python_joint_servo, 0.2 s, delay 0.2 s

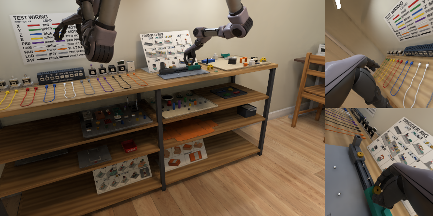R joints -8 36 96 49 -52 -23, 432 -430 912, 0 1 -100, 93 36 0, 20, tips 15 30 124, 22 66 125, 5 64 125, -11 40 63, -27 38 57. L joints 10 16 130 155 106 -143, 472 334 1141, 12 23 -97, -62 -74 -25, 96, tips 15 12 123, 26 -105 124, 5 -106 125, -16 -106 122, -40 -102 103. Torso joints 701. Base. Camera -711 622 1236, 75 -52 -39, -59 -81 -5
right.servo_j([-0.144, 0.626, 1.681, 0.859, -0.911, -0.393])
right.gripper.move(0.020)
right.move_thumb(0.015, 0.030, 0.124)
right.move_index(0.022, 0.066, 0.125)
right.move_middle(0.005, 0.064, 0.125)
right.move_ring(-0.011, 0.040, 0.063)
right.move_little(-0.027, 0.038, 0.057)
left.servo_j([0.179, 0.288, 2.272, 2.707, 1.852, -2.503])
left.gripper.move(0.096)
left.move_thumb(0.015, 0.012, 0.123)
left.move_index(0.026, -0.105, 0.124)
left.move_middle(0.005, -0.106, 0.125)
left.move_ring(-0.016, -0.106, 0.122)
left.move_little(-0.040, -0.102, 0.103)
torso.move(0.701)
base.move(0.000, 0.000, 0.000)

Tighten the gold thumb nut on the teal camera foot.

right.servo_j([-0.153, 0.367, 1.713, 0.035, -0.987, 0.570])
right.gripper.move(0.005)
right.move_thumb(0.016, 0.038, 0.122)
right.move_index(0.022, 0.059, 0.123)
right.move_middle(0.005, 0.059, 0.123)
right.move_ring(-0.011, 0.040, 0.058)
right.move_little(-0.027, 0.038, 0.055)
left.servo_j([0.179, 0.287, 2.272, 2.705, 1.851, -2.504])
